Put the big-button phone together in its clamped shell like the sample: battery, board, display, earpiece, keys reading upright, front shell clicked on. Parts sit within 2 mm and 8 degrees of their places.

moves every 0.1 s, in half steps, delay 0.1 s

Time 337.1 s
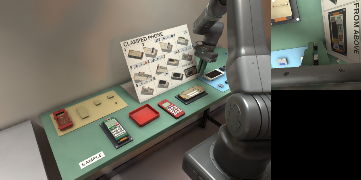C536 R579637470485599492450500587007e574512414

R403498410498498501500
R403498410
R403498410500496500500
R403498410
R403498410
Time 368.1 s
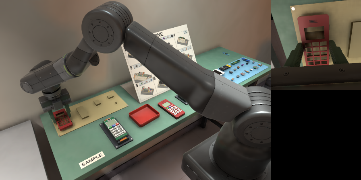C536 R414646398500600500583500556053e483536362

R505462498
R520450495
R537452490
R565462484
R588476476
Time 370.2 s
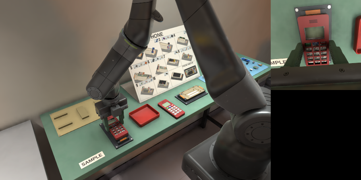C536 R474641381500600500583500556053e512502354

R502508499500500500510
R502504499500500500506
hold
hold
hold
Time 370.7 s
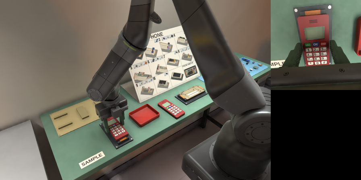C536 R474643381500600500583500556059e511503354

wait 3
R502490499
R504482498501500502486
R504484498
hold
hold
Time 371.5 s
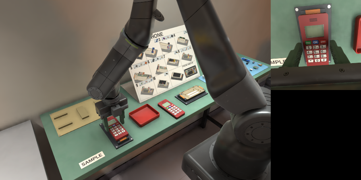C536 R474640380500600500583500556047e513502353

hold
R503502501
R503506501
R502510499
R502512499
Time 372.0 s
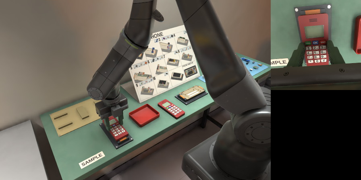C536 R474641380500600500583500556045e512502354

R502518499
R502522499
R502524499
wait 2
R502528499
R502534499
hold
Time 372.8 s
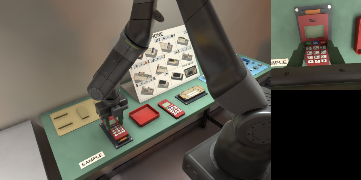C536 R474641380499600501583500556045e512502354

R502532499
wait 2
R502518499
R502498499499500498540
R506464495499500498540
R508426490500500500540
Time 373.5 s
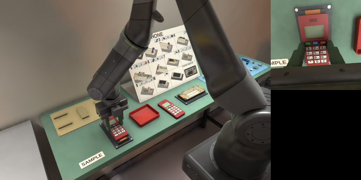C536 R474641380500600500583500556045e512502354

R516408482501500502540
R519414478500500500539
R515434480
R511456486
R506480493
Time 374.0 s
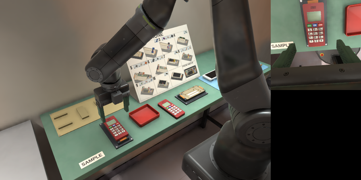C536 R477621376500600500583500556091e529491348

R504494498
hold
hold
hold
hold
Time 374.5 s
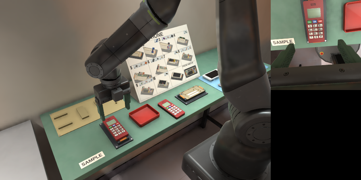C536 R478619375500600500583500556091e532490347

hold
hold
hold
hold
hold
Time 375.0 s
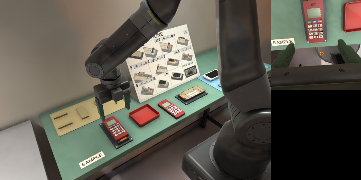C536 R478619375500600500583500556091e532490347

done
